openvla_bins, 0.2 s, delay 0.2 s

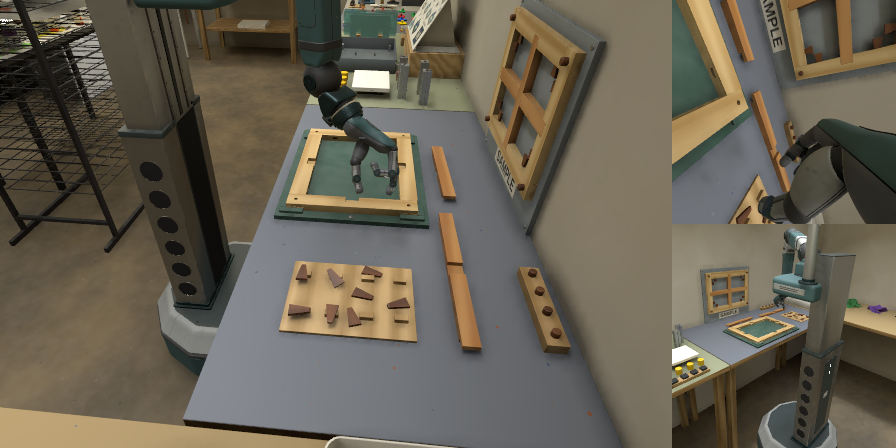R 77 -73 815, -5 100 6, 100 5 -7, 28, tips 15 17 125, 15 76 125, 7 44 74. Base. Camera 1366, 1 -79 -62

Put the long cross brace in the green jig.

128 137 135 128 128 128 73 128 128 128 128 128 128 128 128 128 128 128 128
